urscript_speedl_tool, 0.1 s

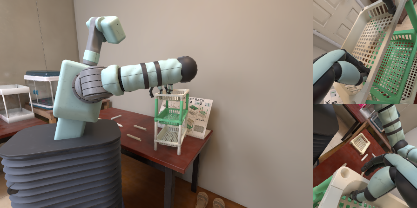R 3 172 892, 1 100 2, -82 0 58, 47, tips 13 9 105, 20 69 105, 6 69 105. L 83 176 1023, 2 100 0, -69 1 72, 0, tips 12 -41 103, 20 -37 104, 5 -39 104. Base. Camera 1109, 0 24 97, 100 -2 0

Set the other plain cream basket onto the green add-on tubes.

speedl(in_tool([0.001, 0.003, -0.039, 0.00, 0.00, 0.00]), a=5) # right
rq_move(109) # right
set_thumb([0.000, 0.000, 0.000]) # right
set_index([0.000, 0.000, 0.000]) # right
set_middle([0.000, 0.000, 0.000]) # right
speedl(in_tool([0.006, -0.003, -0.050, 0.00, 0.00, 0.00]), a=5) # left
rq_move(253) # left
set_thumb([0.000, 0.000, 0.000]) # left
set_index([0.000, 0.000, 0.000]) # left
set_middle([0.000, 0.000, 0.000]) # left
set_base([0.000, 0.000, 0.00])
